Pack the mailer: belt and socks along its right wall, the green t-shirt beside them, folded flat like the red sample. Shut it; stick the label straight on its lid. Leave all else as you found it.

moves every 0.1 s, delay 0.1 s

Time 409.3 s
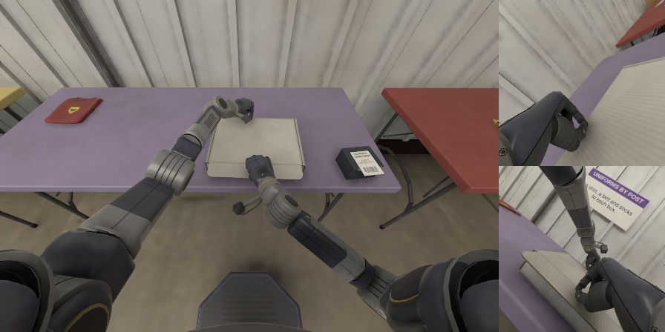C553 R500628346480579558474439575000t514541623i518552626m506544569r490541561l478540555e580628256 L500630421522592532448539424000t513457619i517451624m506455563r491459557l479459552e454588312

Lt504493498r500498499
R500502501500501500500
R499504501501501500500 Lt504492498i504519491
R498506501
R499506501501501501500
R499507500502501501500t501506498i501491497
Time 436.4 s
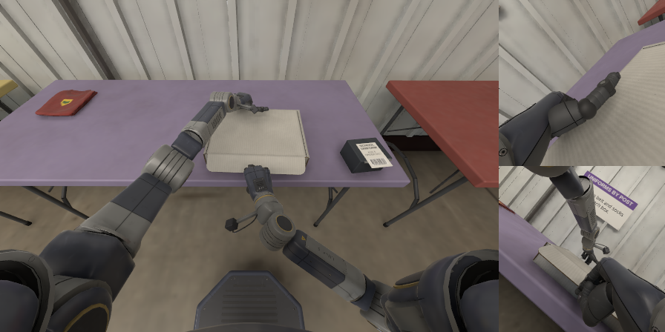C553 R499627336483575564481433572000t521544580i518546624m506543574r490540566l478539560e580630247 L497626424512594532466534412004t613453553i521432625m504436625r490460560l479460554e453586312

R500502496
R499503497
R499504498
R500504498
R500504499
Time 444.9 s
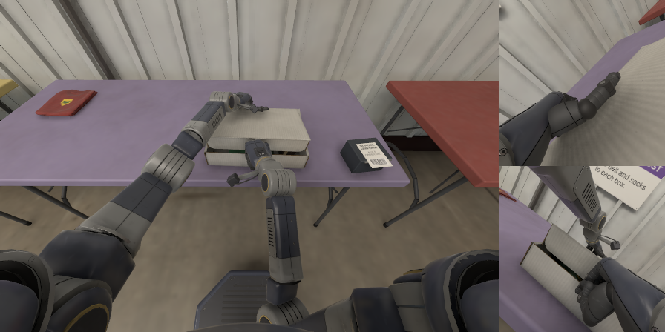C553 R500623354482588544481453586000t521544580i518548625m507544574r490540566l478539560e520626240 L497626424512594532466534412006t613453553i524430626m503437626r490460560l479460554e454585313

R501507499
R501507499m499501502 Lm501505498
R501507499
R501506499
R500506499 Li499508498
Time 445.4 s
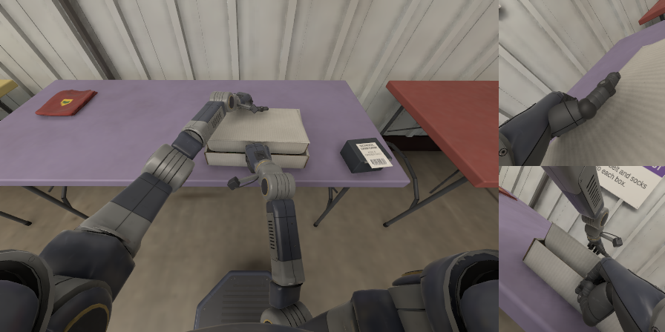C553 R500627353482588544481453586000t521544580i518548625m506543575r490540566l478539560e522627239 L496626424512594532466534412005t613453553i524430626m503437626r490460560l479460554e454585312

R500506498
R500506498m500502501
hold
Li500507499
R500501500
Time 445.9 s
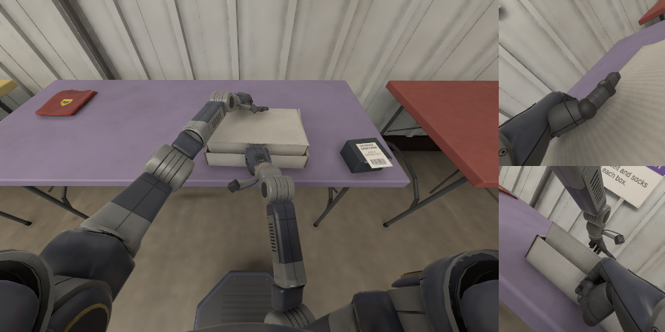C553 R500629352482588544481453586000t521544580i518548625m506544574r490540566l478539560e524627237 L496626424512594532466534412005t613453553i524431626m503437626r490460560l479460554e454585312

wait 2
R500499496500500498500m501501501
R499497491501499497500
R499492488503499496500
R499489487504498496500 Li500506498
R499485490503497498500 Li500503499m500503499
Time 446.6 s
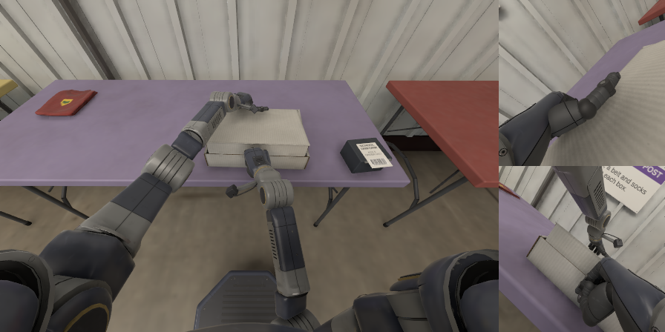C553 R500627350485587546479451585000t521544580i518548625m507544575r490540566l478539560e526628235 L497626424512594532466534412002t613453553i524434625m503440625r490460560l479460554e454585312

R501482495502497499500m499499499 Li500502499
R500481498503497500500
R500480498503496501500
R501479499503496501500
R502480500502497501500
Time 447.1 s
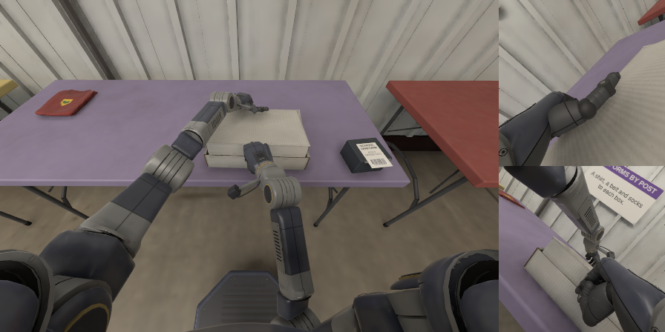C553 R499617347483585550472447580000t521544580i518548625m506544574r490540566l478539560e527629236 L497626424512594532466534412000t613453553i524436624m503443624r490460560l479460554e453586312

R502481503503496501500
R503482505503495502500
R505483507503496502500e483493513
R506484509504496501500e478489513
R506486510503496501500e479488516
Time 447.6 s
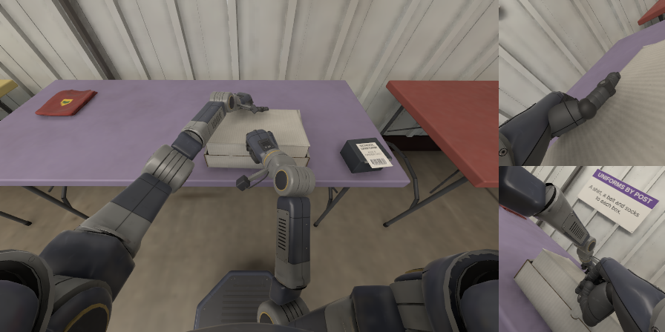C553 R501607350477581553468442575000t521544580i518548625m506544574r490540566l478539560e520626242 L497626424512594532466534412000t613453553i524436624m503443624r490460560l479460554e453586312

R506490512502496501500e480487518
R506495515501496501500e479485520
R507499517501497501500e472477520
R505502513501498500500e468472515
R505503509e462461513
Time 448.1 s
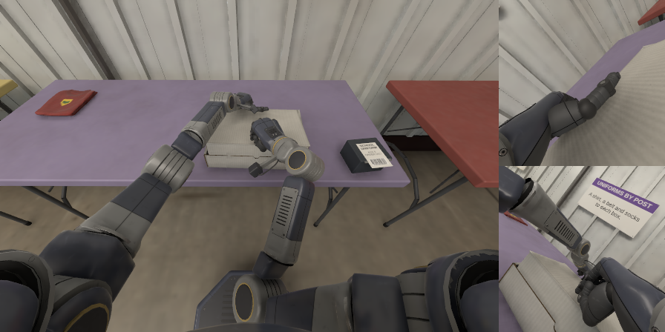C553 R504603359472579554464439570000t521544580i518548625m506544574r490540566l478539560e507617251 L497626424512594532466534412000t613453553i524436624m503443624r490460560l479460554e453586312

R504504507500499500500e454442514
R500506503500498500500e469455510
R498508500e493488503
R501506499e502504500
Re502503501
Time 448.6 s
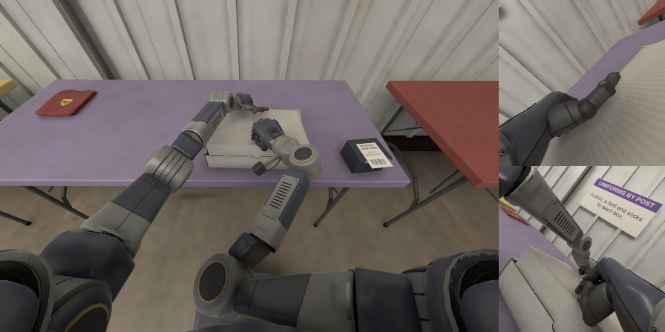C553 R505607362471579553462439569000t521544580i518548625m506544574r490540566l478539560e492599255 L497626424512594532466534412000t613453553i524436624m503443624r490460560l479460554e454586312

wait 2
Ri499499500
hold
R501500500
hold
Ri500498499
hold
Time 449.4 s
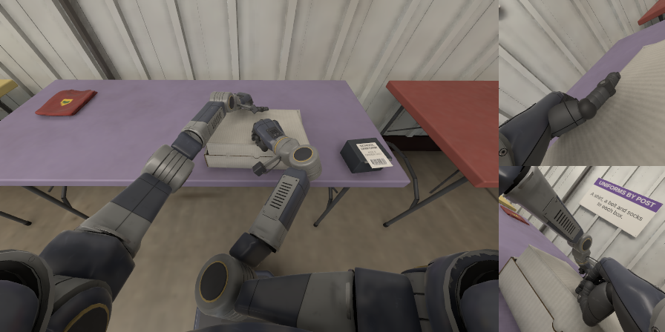C553 R505607362471579553462439570000t521544580i517548624m506544574r490540566l478539560e492599256 L497626424512594532466534412000t613453553i524436624m503443624r490460560l479460554e453586312

Ri500497499
Ri500499500
Ri500498500
R501501498i500499500e503505499
R500503498e506510498
R500504498i500499500e508512497
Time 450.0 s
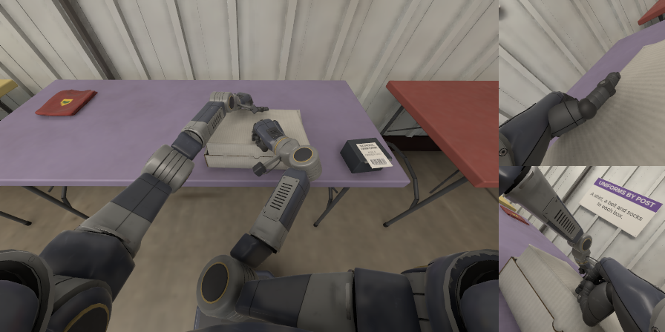C553 R505607362471579553462439570000t521544580i517548625m506544574r490540566l478539560e493600255 L497626424512594532466534412000t613453553i524436624m503443624r490460560l479460554e454586312

R500506499e508511497
R500507498e505508497
R500506498e503505498
R501505498
R500506498
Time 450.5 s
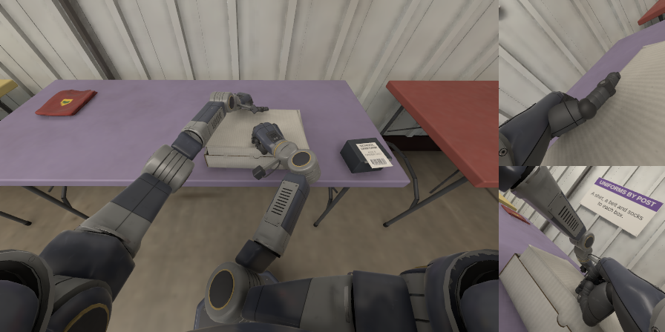C553 R505610361471579553462439570000t521544580i517548625m506544574r490540566l478539560e496605253 L497626424512594532466534412000t613453553i524436624m503443624r490460560l479460554e453586312

R500506498
R500505498
R500505498
R500506498
R500506499501501500500
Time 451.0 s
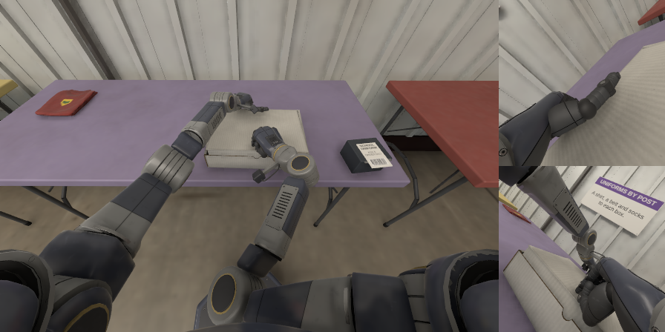C553 R505614361471579553462439570000t521544580i517548625m506544574r490540566l478539560e497607252 L497626424512594532466534412000t613453553i524436624m503443624r490460560l479460554e453586312

R500506499
R500506499
R501505499
R501505499
R500506499i500498499
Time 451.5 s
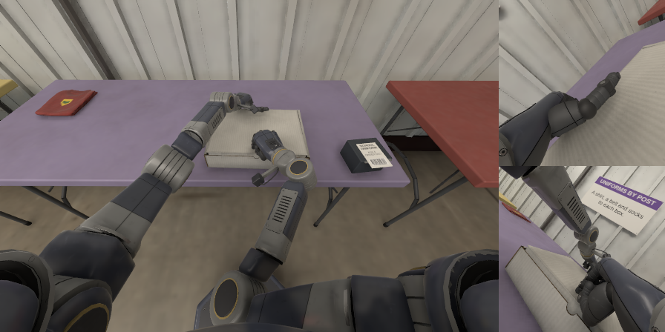C553 R505617360471579554463438569000t521544580i517548625m506544574r490540566l478539560e498608250 L497626424512594532466534412000t613453553i524436624m503443624r490460560l479460554e454586312

R500506499
R500505499i500498499
R500505499i500497499
R500504498i500498499
R500503499
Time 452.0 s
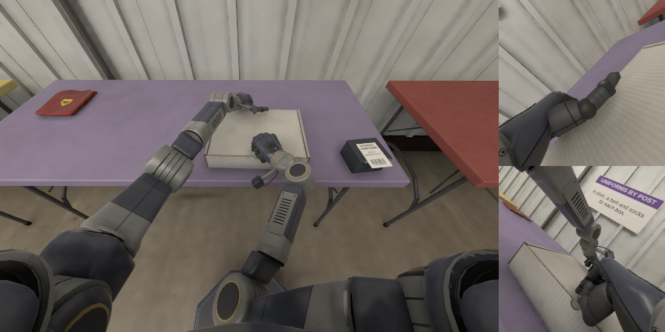C553 R505620360471579554463438569000t521544580i517548624m506544574r490540566l478539560e499610249 L497626424512594532466534412000t613453553i524436624m503443624r490460560l479460554e454586312

R501502499i500497499
Ri500498499
Ri500497499
Ri501496498
R500498499i501495498 L500498499
R500490499 L500494499
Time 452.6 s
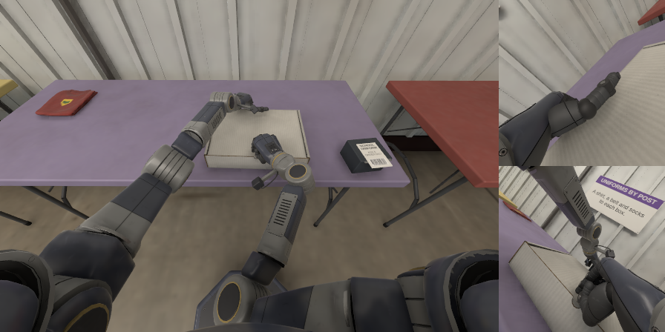C553 R505620360471579554463438569000t521544580i517548624m506544574r490540566l478539560e499610248 L497626424512594532466534412000t613453553i524437624m503443624r490460560l479460554e454586312

R502482498500500501500i501495498 L501490500
R509478495i500499500 L500485500
R517478492502501501500i499502501e497496508 L500482499
R524483488504502502500e501501504 L499482498
R529488485504503502500i499503501 L499483497
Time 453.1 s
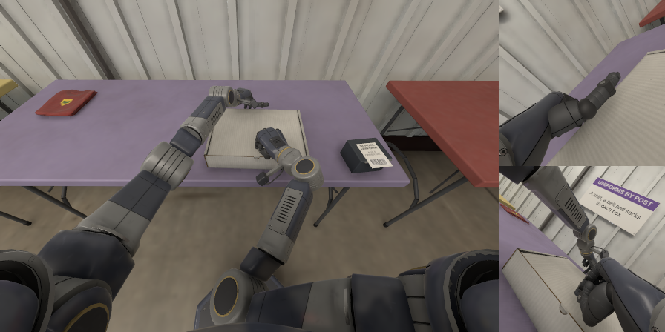C553 R509612359471578555464437569000t521544580i518543623m506544574r490540566l478539560e498608251 L497620425512594532466534412000t613453553i524437624m503443624r490460560l479460554e453584313

R532492484505503502500 L498484496
R534494483505503502500 L497485496500501500500
R535495483505503502500e516515498 L496488495501502499500
R535495483505504502500e525522493 L496488494502504498500
R534496483504504503500e533527489 L495490493502505498500
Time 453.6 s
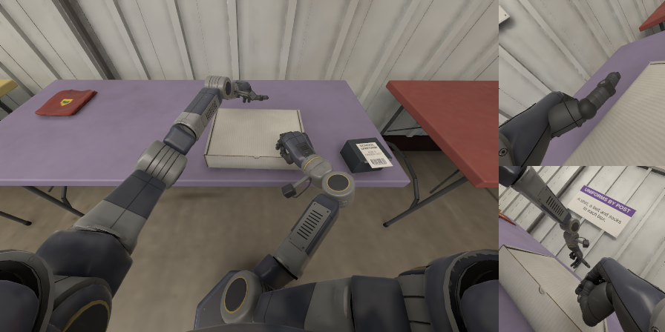C553 R527607351471571564470430565000t521544580i517546624m506544574r490540566l478539560e503614249 L495612423513594532465535413000t613453553i524437624m503443624r490460560l479460554e449584313

R534496483504503503500e535526487 L493491492502505498500
R535497483505503502500e533521487 L493493491502506498500
R535499483505503502500e528515487 L492494491503506498500
R535501484506504502500e521510489 L491494491503506498500
R535503485507504502500e515507491 L491494491502506498500
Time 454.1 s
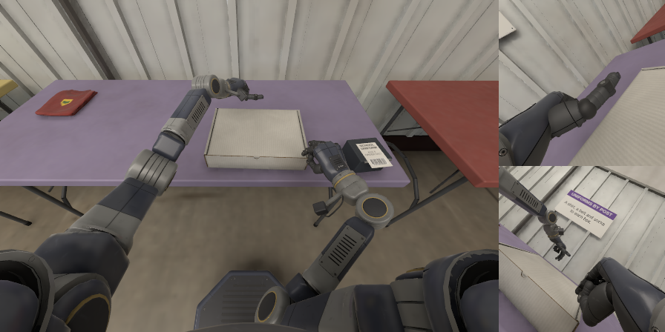C553 R546605342472564572478423560000t521544580i517546624m506544574r490540566l478539560e520626243 L492608420520592535457540419000t613453553i524437624m503443624r490460560l479460554e442589311

R535506486507504502500e513506493 L491494491502505498500
R535507486506504502500e513505495 L491495490503505498500
R535507485506504501500e513505497 L491495490503506498500
R535506485507504501500e512504501 L491495491502506498500
R535506486507503502500e513504502 L492494491502506498500
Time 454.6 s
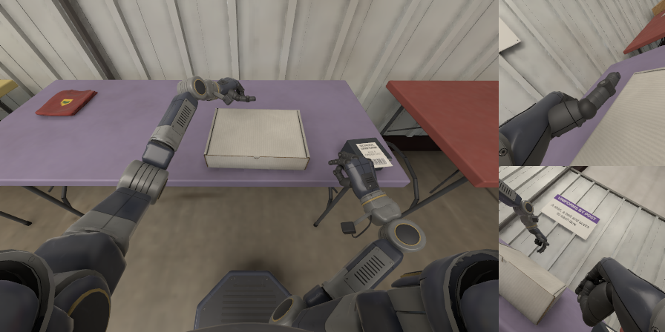C553 R566607335476553581485416551000t521544580i517546624m506544574r490540566l478539560e528629239 L487605415527589537450546426000t613454553i524437624m503443624r490460560l479460554e436594308

R536507486506503502500e515505502 L491495491502506498500
R535507486506504502500e515505503 L492495491502506498500
R535507487506504502500 L491494491503505498500
R535508489506504502500 L491494490503505498500
R536508492507504501500 L491495491502506498500
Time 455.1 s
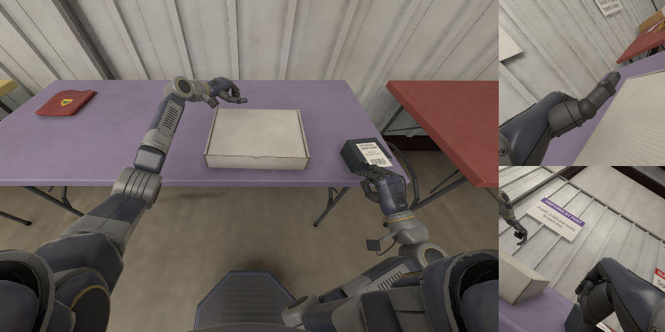C553 R586611328480542589491409541000t521544580i517546624m506544574r490540566l478539560e535632241 L483602411534586538444551434000t613454553i524437624m503443624r490460560l479460554e432597305

R535509496507503501500 L492495491502506499500
R536511499506503501500 L491495491502506499500
R536511502506504501500 L491495491503506498500
R533510503506503501500 L492495491503505498500
R526509503505502501500 L493496493502504498500
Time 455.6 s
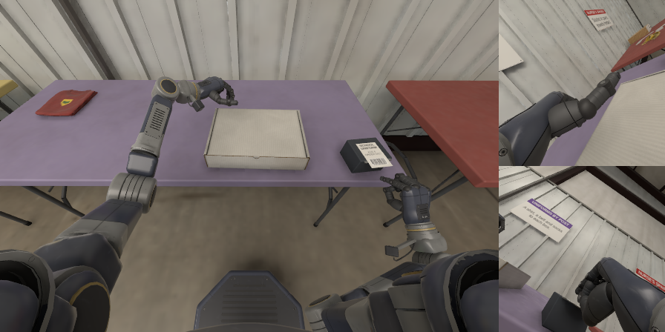C553 R606616327485530594496405529000t521544580i517546624m506544574r490540566l478539560e549634242 L478600406541583538439555443000t613454553i524437624m503443624r490460560l479460554e429599303

R518506501503502500500 L495496495501503499500
R508502500
hold
hold
hold
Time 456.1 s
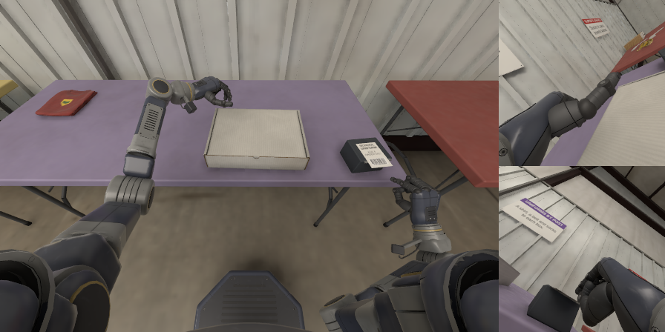C553 R615618328487525596497403525000t521544580i517546624m506544574r490540566l478539560e557634242 L476598404544582537438557447000t613454553i524437624m503443624r490460560l479460554e428599302

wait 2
R499500499 L500500499
R499500499501500500500
hold
L500499499
hold
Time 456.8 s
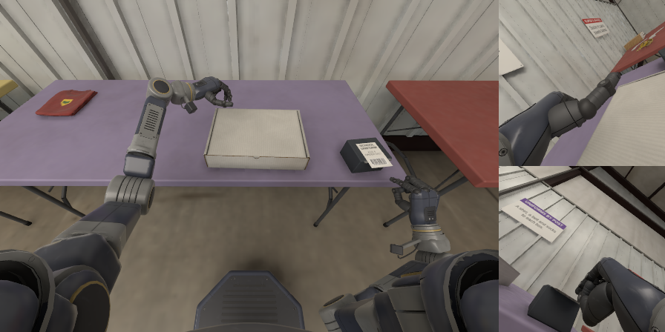C553 R614619328488524596497403524000t521544580i517546624m506544574r490540566l478539560e556634242 L476599404544582537438557447000t613454553i524437624m503443624r490460560l479460554e428599302

Ri500503501
Rt499500511i499513504m500500507
Rt497488533i500533505m499507527
Rt495461543i502547502m499533546l501500500
Rt495449532i504541498m500556542
Rt497457513i505526497m501550524
R499499499t499477499i505513497m502532506
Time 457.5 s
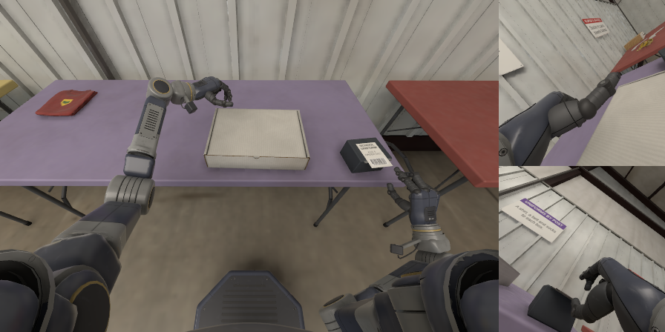C553 R614619328488524596497403524052t516513624i519590628m504571620r490540566l478539560e556634242 L477599404544582537438557447000t613454553i524437624m503443624r490460560l479460554e428599302

Rt500490498i504508498m501515500
hold
Rt500497499m500504499
Rt499500500i500499500m500500499
R500500500t500509501i500491500m500491499
